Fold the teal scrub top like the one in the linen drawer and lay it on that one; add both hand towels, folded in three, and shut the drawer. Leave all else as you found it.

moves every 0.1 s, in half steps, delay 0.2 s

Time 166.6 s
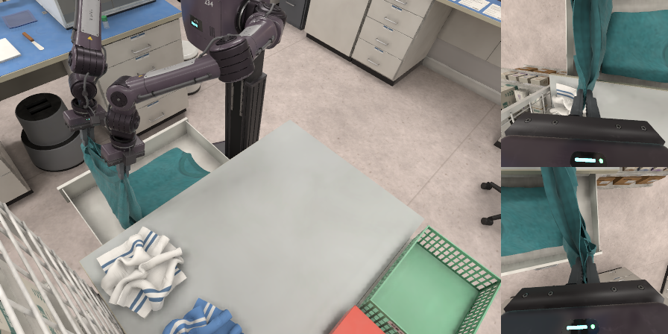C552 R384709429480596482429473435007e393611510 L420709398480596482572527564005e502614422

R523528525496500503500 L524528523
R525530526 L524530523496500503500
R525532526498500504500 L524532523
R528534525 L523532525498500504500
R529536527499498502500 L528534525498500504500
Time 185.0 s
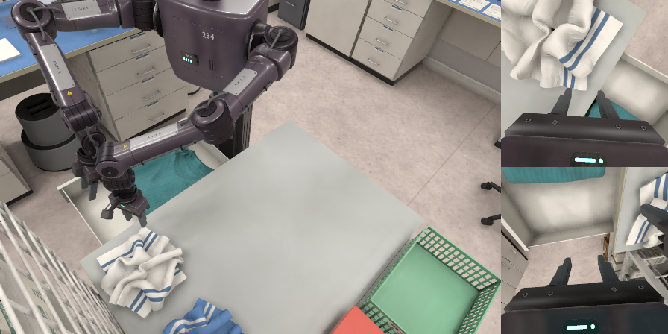C552 R387728394476592470565493424050e366622464 L427742376503599489409507541048e491644399

hold
L506514501500498500500
L510530498502496501497
L512542499503496499500
L512546497503496499500
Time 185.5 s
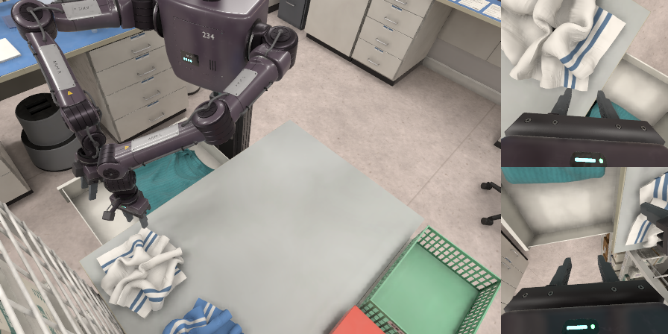C552 R387728394476592470565493424050e366622464 L428745376503599490408507539048e491646400

L509544500503496499500
L505536503503496499500
L505528503
R504498502 L505522503
L505514503
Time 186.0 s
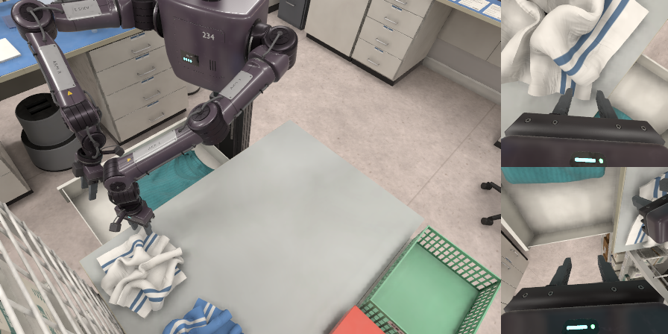C552 R387728394476592470565493424050e366622464 L429756375505600492407507536045e486653407

L505506503
hold
hold
hold
L508502502498500499493
L512502499499500497487
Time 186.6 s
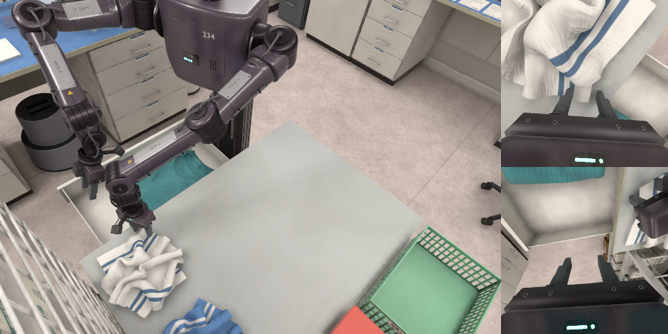C552 R387728394476592470565493424050e366622464 L429758375505600493407507537045e485655408

L514502498
L516502499497500496480
L517502497
L514500498497500496490
L517500497498498495490
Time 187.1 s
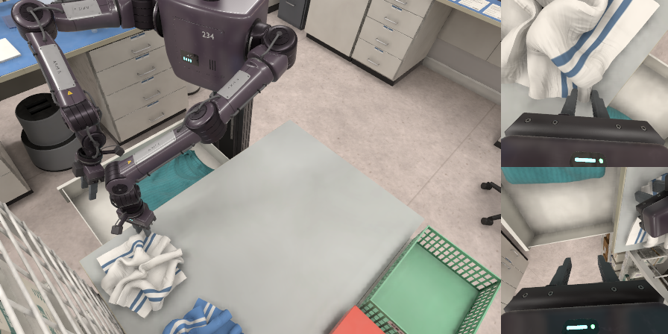C552 R387728394476592470565493424050e366622464 L430759375506600492407509537026e485655408

L513500502499500497497
L513500500497500496500
L514500498497500496493
L516500499498500499494
L513500500
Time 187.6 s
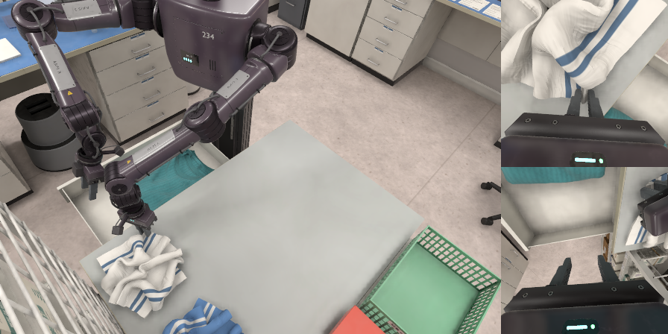C552 R387728394476592470565493424050e366622464 L432758374510599491408513536006e484655410

hold
hold
hold
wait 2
L510494503501506498500
L512486503503516499500
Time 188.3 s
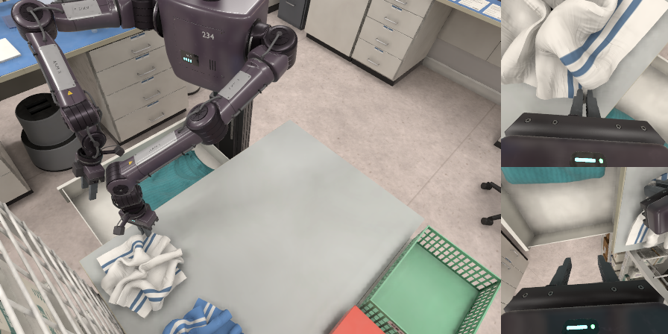C552 R387728394476592470565493424050e366622464 L432758374509599490408512537006e486655408

L515478505503524499500
L518472509504528500500
L518472513505530498500
L520478514505530498500
L522482515503526499500
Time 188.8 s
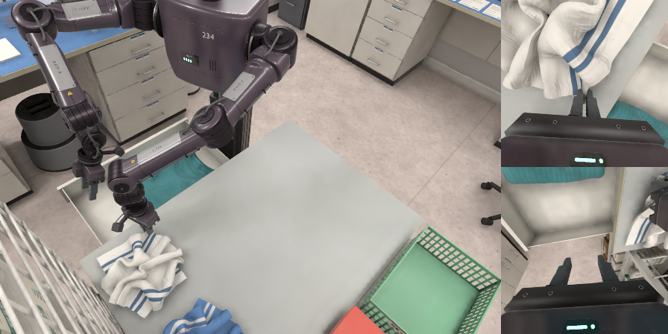C552 R387728394476592470565493424050e366622464 L435754374508599492416511554006e493650400

L525484517503518499500
L529486519
L535490519
L538490523
L540492524
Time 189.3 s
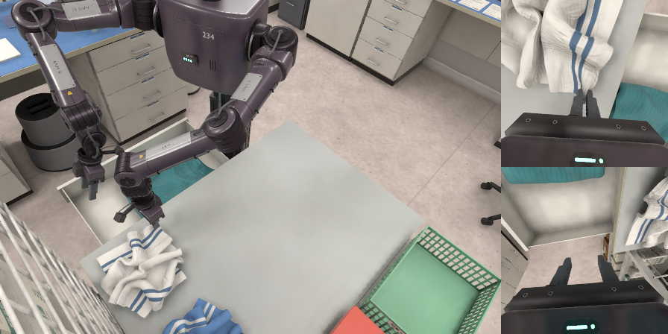C552 R387728394476592470565493424050e366622464 L441750379508599493427511567006e502647393

L536494522
L525498517
L513498509e504494497
hold
hold
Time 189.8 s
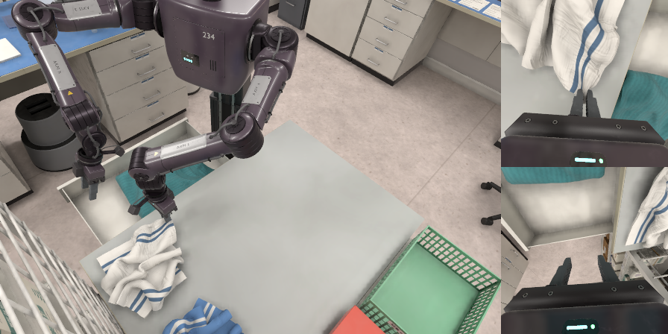C552 R387728394476592470565493424050e366622464 L449749384508599493427511567006e509646390

hold
hold
hold
R511504478
R517510452501500498497
R524516432
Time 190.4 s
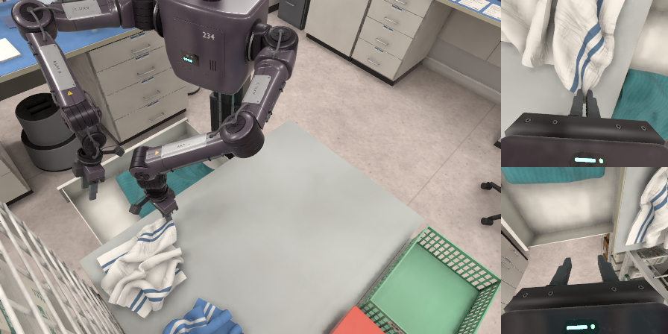C552 R387728393476592470565493424050e367623462 L449748384508599493427511567006e509645390

R528520420
R528524420500500500500
R527526426501500498500
R525526434
R523528440500500500497
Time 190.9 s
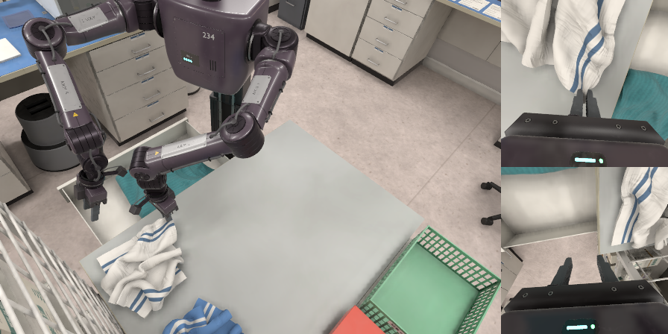C552 R394734373477593472565493424047e380630446 L450749384508599493427511567006e509645390

R519528447500500500500
R518530455501500498500
R517532461
R516536468
R513538473
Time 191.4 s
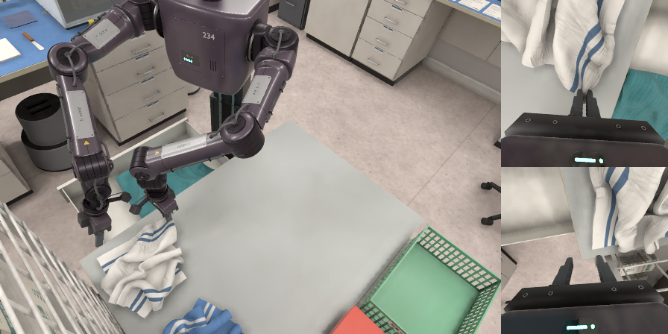C552 R399743358478594473564493424044e396640437 L450748384508599493427511567006e509645390

R511536478
R508532488
R504528495
R501524503
R500522504
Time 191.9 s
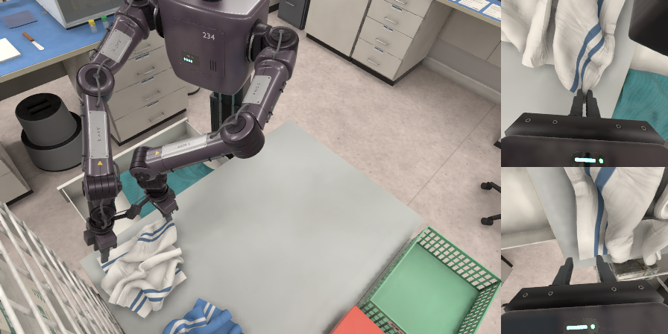C552 R402754351478594473564493424044e409650434 L450748384508599493427511567006e509645390

R499514506
R502506505
hold
hold
hold
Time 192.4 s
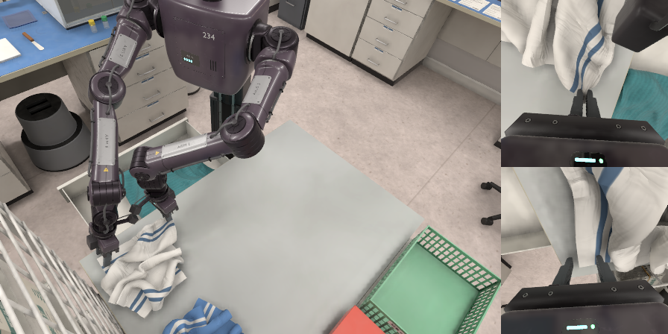C552 R402758351478594473564493424044e413654434 L450748384508599493427511567006e509645390

R503500504498500499494
R505500503496500498488
R507500499
R508500497497500496487
R507500499
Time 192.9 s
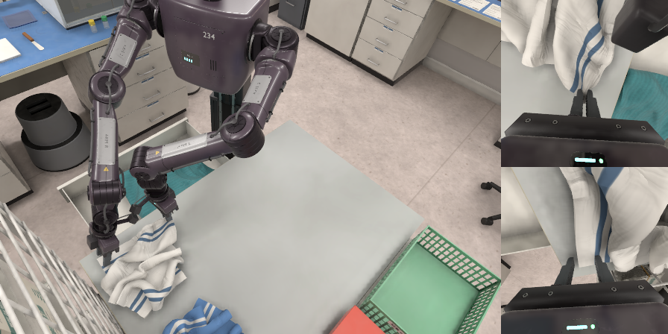C552 R402758350479594472564492424032e413654434 L450748384508599493427511567006e509645390

R505500498496500498491
R508500497496498498490
R504498502498500499496
R506500501499500497500
R506498501498500499494
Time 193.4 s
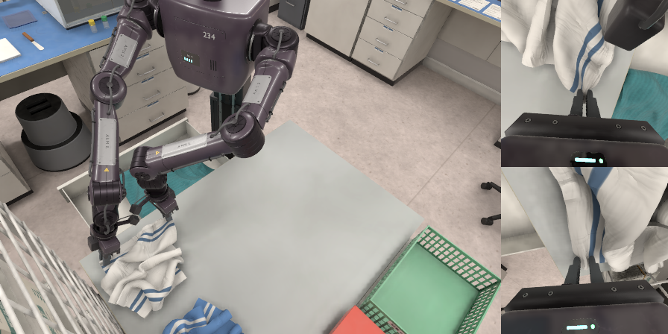C552 R403758348480593470564489424013e413654434 L450748384508599493427511567006e509645390

R507498499498500499494
R504498500
hold
hold
hold
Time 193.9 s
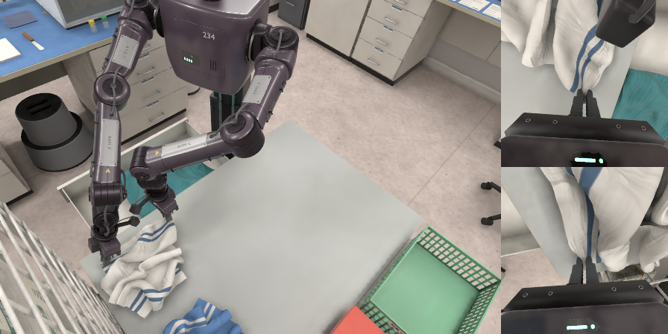C552 R404758347481593470564488424005e416655434 L450748384508599493427511567006e509645390

R508484511 L509490504
R514468516 L518478504
R516448521 L524466505
R519436525 L528456507
R519430525 L528452507
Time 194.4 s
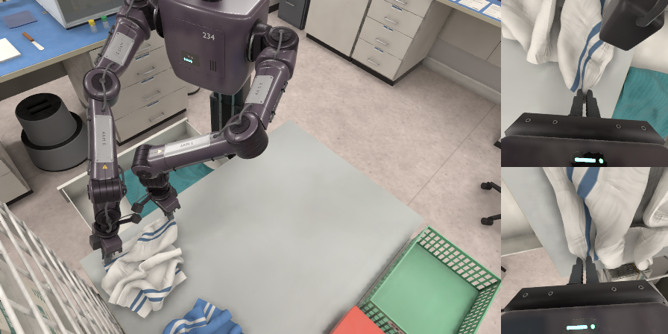C552 R407752349481593469564488424005e406648434 L453744384508599493427511567006e513643388

R517432524 L529450505e526464488
R514434520 L525450503e516448490
R514434518 L522448500500502500500e511442492
R510434516499504497500 L519446498499508497500e509444495
R507432517499508493500 L517444497495514496500e504438500
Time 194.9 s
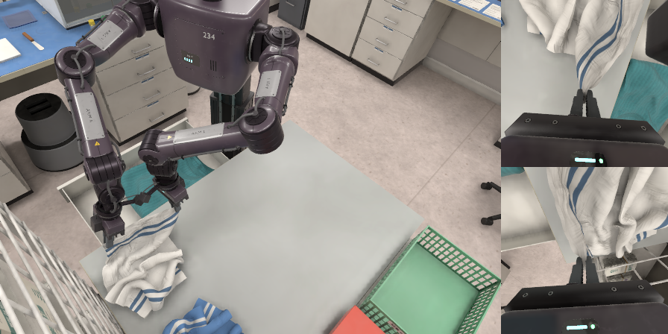C552 R411734355481593469564488424005e395635436 L460731385507599492427511568006e521631385

R504432515497512492500 L516440494494518495500e497426505
R503432517497512492500 L516438494495518496500e500422509
R502430514498512490500 L514434494495520496500e505436509
R501432516498514490500 L513436495494520495500e505442512
R499432515500514491500 L514434494494520495500e505436518
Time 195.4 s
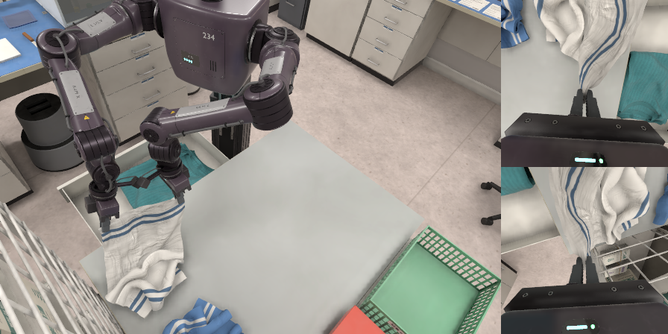C552 R412715358485594469555481419005e387625441 L464714383509599487440516578006e522612386

R498430517500512491500 L515432492494520495500e508438520
R500430518497512492500 L513432491495518497500e508436524
R500432518497514492500 L513434491495518497500e509438527
R503432517497514492500 L512434490493520496500
R505432518495514491500e489464519 L512434488491520496500
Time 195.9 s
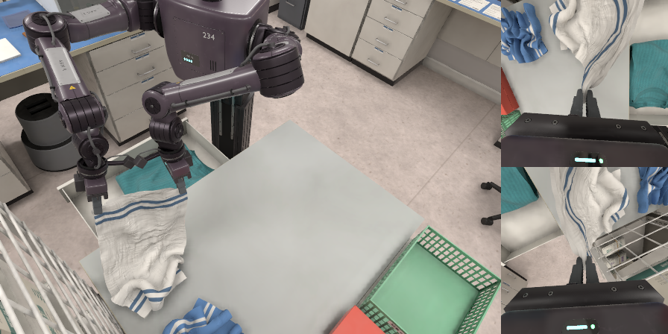C552 R412696363489594468542476413005e381618446 L467696380510597479456523587006e526594392

R505434518490518493500e487462522 L512434486488522497500
R506432516483522494500e487462527 L511434483483526498500e524454529
R506432519481522493500e489460528 L511434483480528499500e525446539
R507432521483522494500e493456528 L511434483482526500500e530456535
R509434522483524494500e496456527 L511434483482526500500e536468527
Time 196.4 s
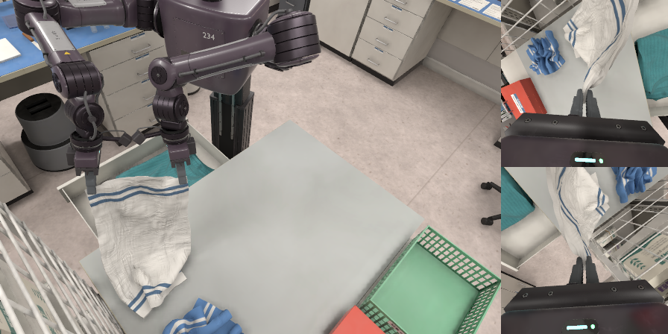C552 R413678367490591459524463410005e377607454 L470678376506593465477536590006e533581400

R512436521483524494500e500454527 L511436481482526500500e541476525
R514436522483522494500e502454528 L511436481482526500500e544480524
R513434524483522494500e506452529 L511434478480526499500e547484523
R514432527483522494500e510452529 L510434480480526499500e549488524
R515434529483524494500e515452528 L509434482482526500500e553502515
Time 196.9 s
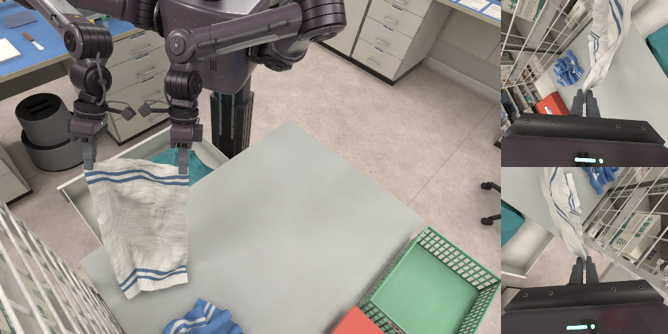C552 R416660373485584447502447415005e377593463 L473660370495586449499551586006e545574408

R515436529481524493500e521446530 L510434480482526500500
R517436528481522493500e528440534 L511434478479526501500
R519436529483522494500e535438537 L511434478479526501500
R518438531483522494500e540442537 L509436478482526500500
R512450526487518496500e534456530 L508450484487520500500
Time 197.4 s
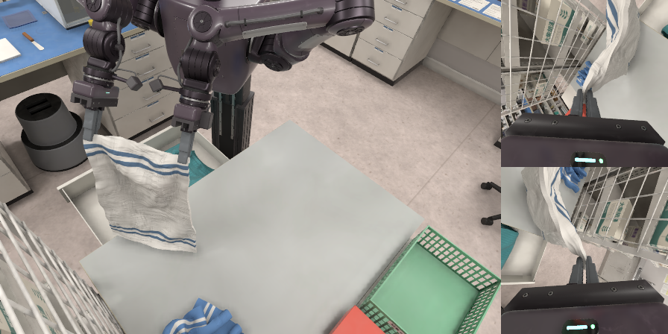C552 R420642380477575438481434427005e383578473 L475642364480575437520566573006e561574414

R507466517490512497500e523474518 L505466489491514500500e527520495
R502484510496506498500 L498482495e512516490
L496494498497502501500
hold
hold
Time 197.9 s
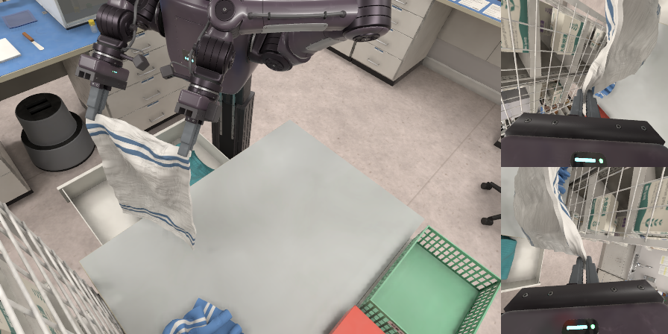C552 R422634384473571435472429435005e388571478 L477634361472571435527571565006e568578415

R502498505 L502498505
hold
R500498504 L500498504
hold
hold
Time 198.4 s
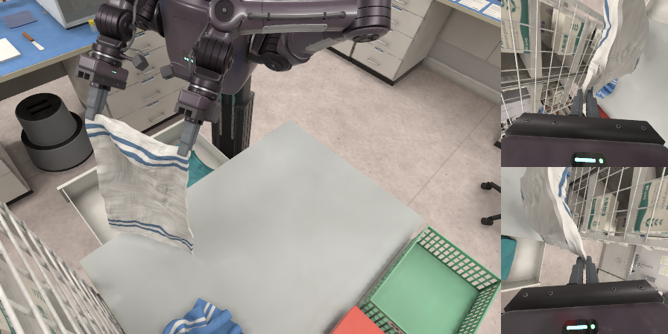C552 R422634384473571435473430435005e388571478 L477634361472570435527571565006e569578415

R500500504 L498500504
hold
L500498504
hold
hold
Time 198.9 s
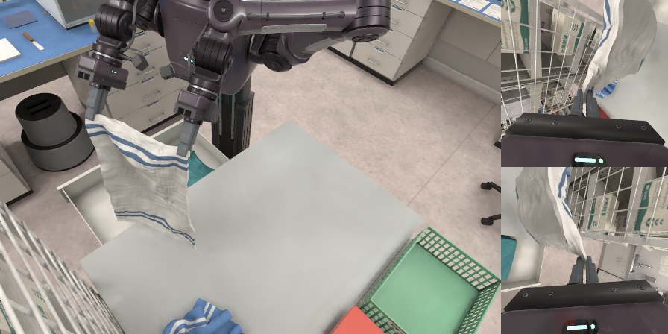C552 R422634384473571435473430435005e388571478 L476634361472570435527571565006e568578415

hold
hold
hold
hold
hold
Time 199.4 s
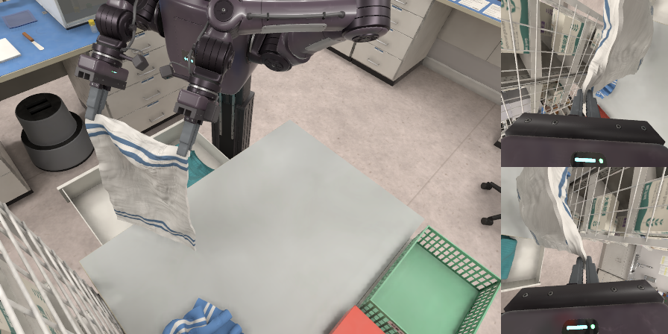C552 R422634384473571435473430435005e388571478 L476634361472570435527571565006e568578415

hold
hold
hold
hold
hold
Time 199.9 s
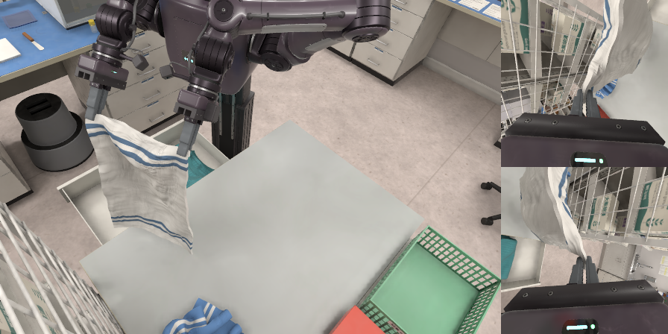C552 R422634384473571435473430435005e388571478 L476634361472570435527571565006e568578415

hold
hold
hold
hold
hold
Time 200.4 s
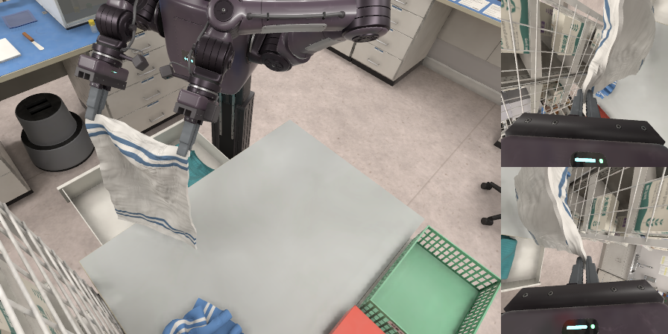C552 R422634384473571435473430435005e388571478 L476634361472570435527571565006e568578415

hold
hold
hold
hold
hold
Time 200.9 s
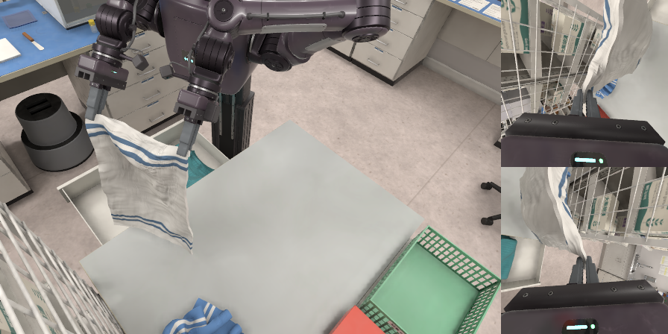C552 R422634384473571435473430435005e388571478 L476634361472570435527571565006e568578415

hold
hold
hold
hold
hold
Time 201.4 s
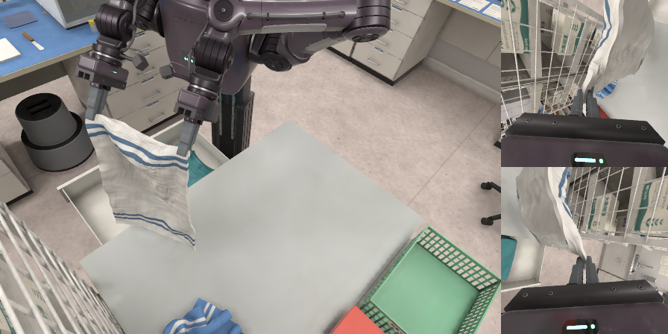C552 R422634384473571435473430435005e388571478 L476634361472570435527571565006e568578415

hold
hold
hold
hold
hold
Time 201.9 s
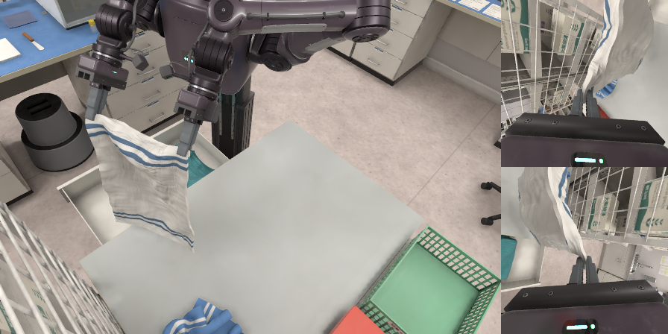C552 R422634384473571435473430435005e388571478 L476634361472570435527571565006e568578415

hold
hold
hold
hold
hold
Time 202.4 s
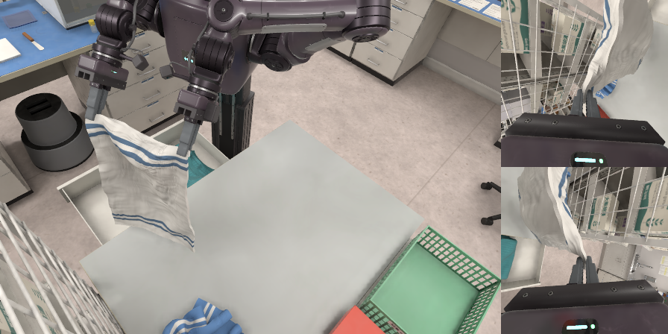C552 R422634384473571435473430435005e388571478 L476634361472570435527571565006e568578415

hold
hold
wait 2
B500500507
B500501520
B499501536
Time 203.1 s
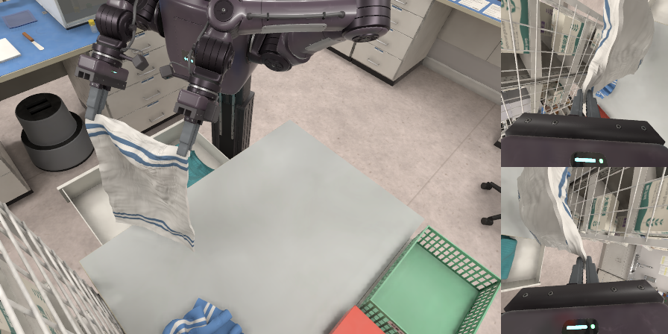C552 R422634384473571435473430435005e388571478 L476634361472570435527571565006e569578415

L504498502500500500500 B498502550
L505498503 B498502560
B498502566
B498502567
B499502565
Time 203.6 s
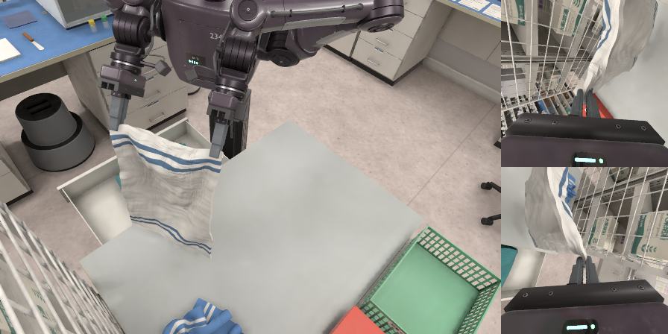C552 R444634375485571431484430431005e395571459 L501634361484571431516571569006e584578433

R496498503 B499502557
B499502546
R496498503498500499500 B499501533
B499500517
hold
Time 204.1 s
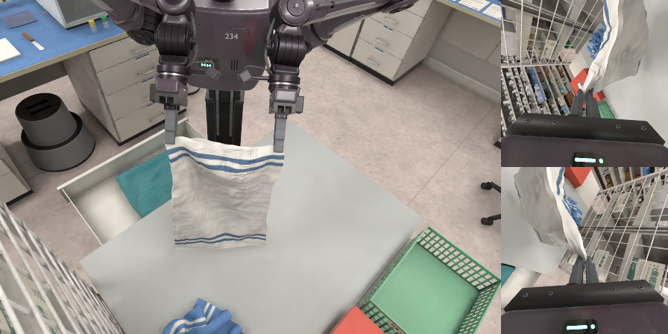C552 R473634368500571429500429429005e405571441 L532634367499571429501571571006e596578453

hold
hold
hold
hold
hold
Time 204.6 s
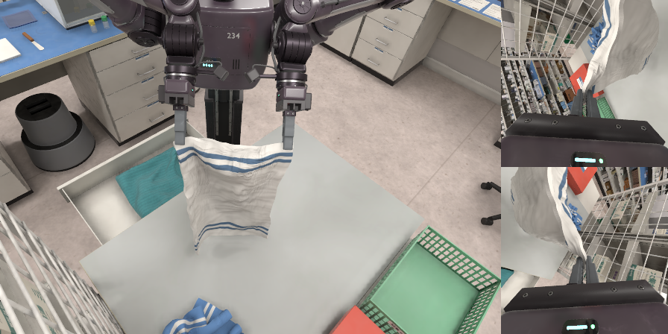C552 R474634368501570429500429430005e405571441 L533634368501571429500571571006e596578454

hold
hold
hold
hold
hold
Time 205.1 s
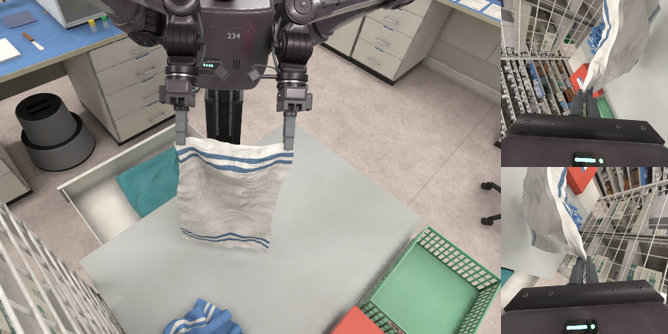C552 R474634368501570429501429430005e405571441 L534634368501571429499571571006e596578454

hold
R504500497 L505500498
R509500491 L511500492
R512502484 L517502484
R517502479 L521502479
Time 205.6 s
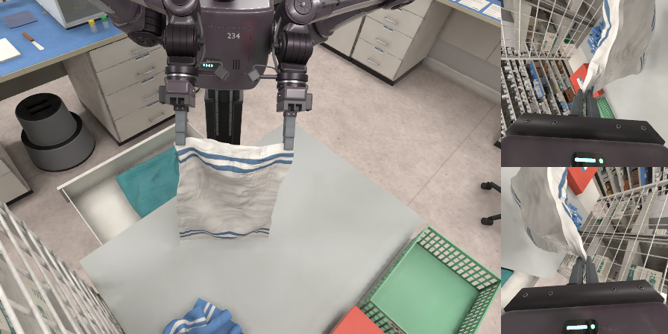C552 R475634367501571429501429429005e407571440 L534634368501571429500571571006e597578454

R518504477 L523502480e512520490
R517502479 L523502480e514526485
R516500481 L523502480500498500500e512522486
R517502479 L523500480
R517504479500498500500 L520502481
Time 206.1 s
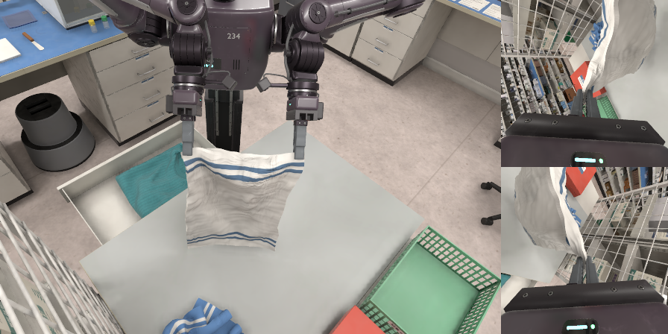C552 R480635361501571429501429429005e412571436 L541635361501571429499571571006e601584452

R516502481 L520502483
R512500486 L516500486
R507500490 L512500490
hold
hold
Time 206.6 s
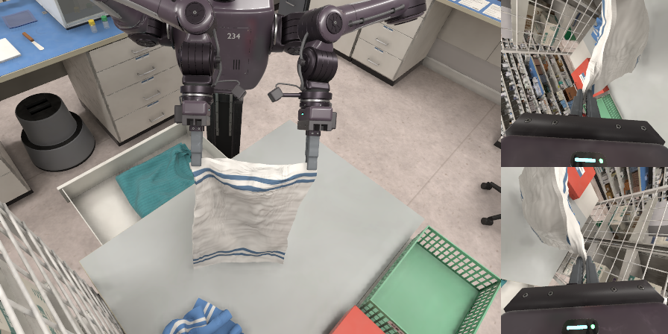C552 R485636355501571429501429429005e417572432 L547636356501571429499571571006e603586452

hold
R496498503 L496496503
hold
R496498498
hold
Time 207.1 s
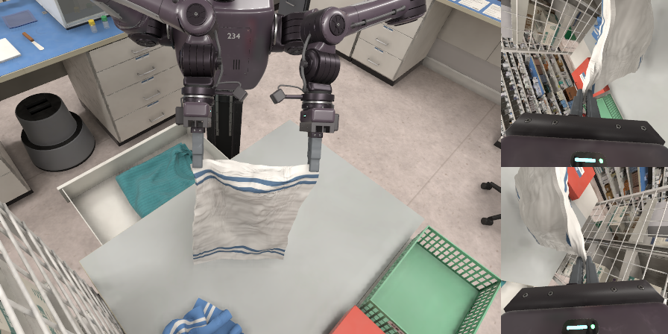C552 R485636355501571429501429429005e417572432 L547636356501571429499571571006e603586452

hold
hold
hold
hold
hold
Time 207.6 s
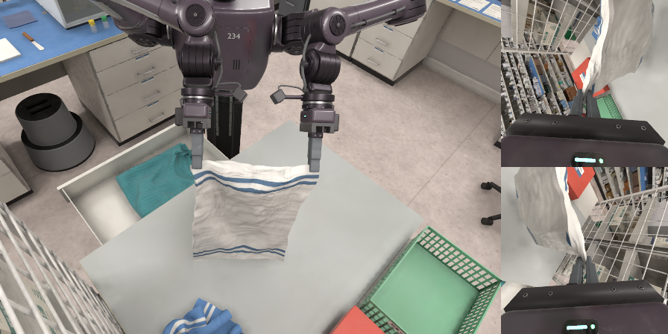C552 R485636354501571429501429429005e417573432 L547636356501571429499571571006e603586452

R496500503
hold
hold
R498498504
hold
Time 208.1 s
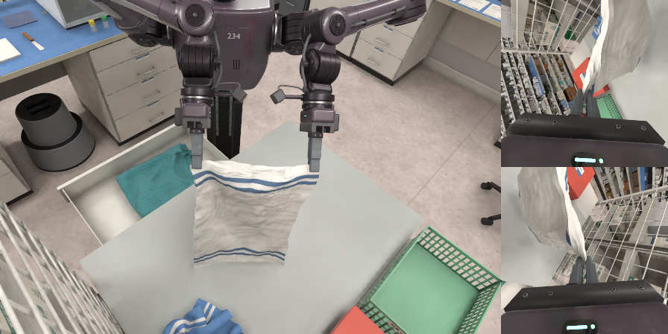C552 R484636354501571429501429429005e417573432 L547636356501571429499571571006e603586452

hold
hold
hold
hold
hold
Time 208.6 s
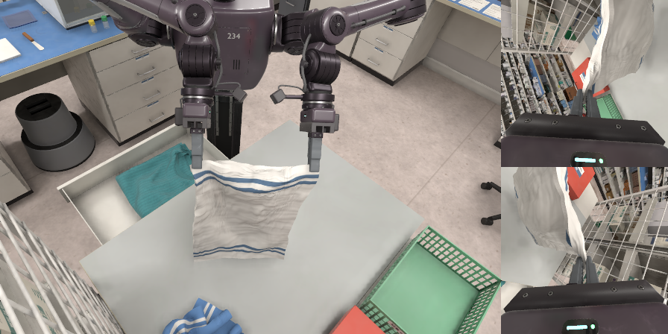C552 R484636354501571429501429429005e417573432 L547636356501571429499571571006e603586452

hold
hold
hold
hold
hold
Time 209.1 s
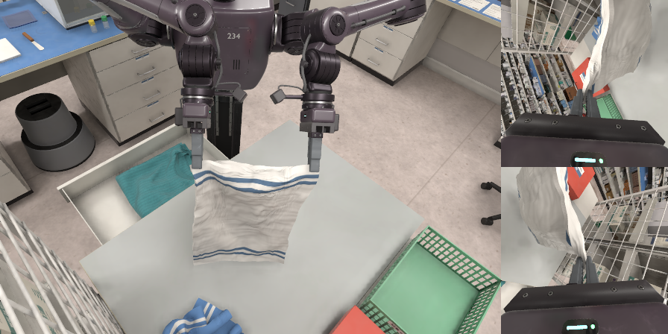C552 R484636354501571429501429429005e417573432 L547636356501571429499571571006e603586452

hold
hold
hold
hold
hold
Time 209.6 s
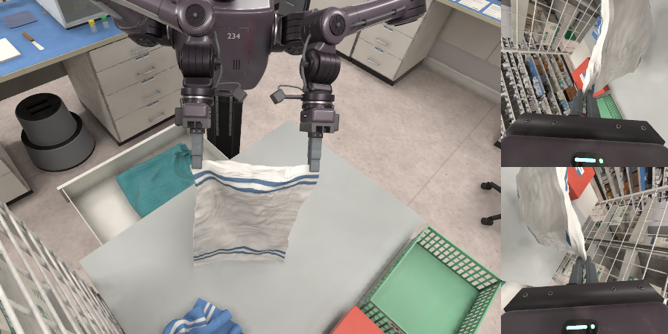C552 R484636354501571429501429429005e417573432 L547636356501571429499571571006e603586452

hold
hold
hold
hold
hold
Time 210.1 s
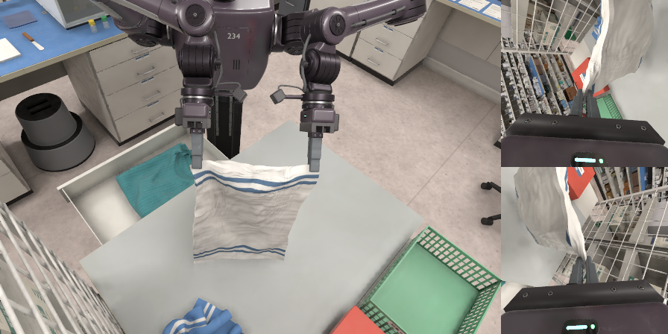C552 R484636354501571429501429429005e417573432 L547636356501571429499571571006e603586452

hold
hold
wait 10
R497500501 L497500501
R499510493 L499510493
R502522483 L502522483
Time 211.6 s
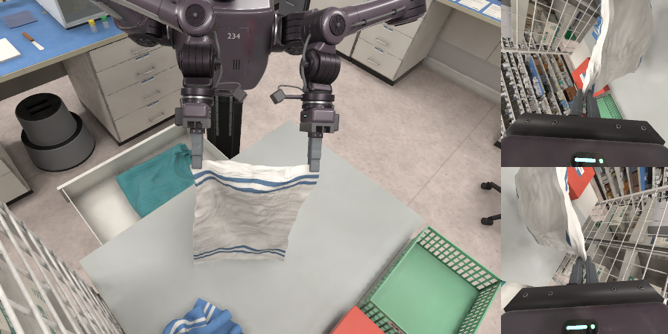C552 R484636354501571429501429429005e417573432 L547636356501571429499571571006e603586452

R502534477 L502534477
R503540475e517514479 L503540475
R503542481 L503542484
R502538492 L502538492
R499536502500500500500 L499534502500500500500e506524483
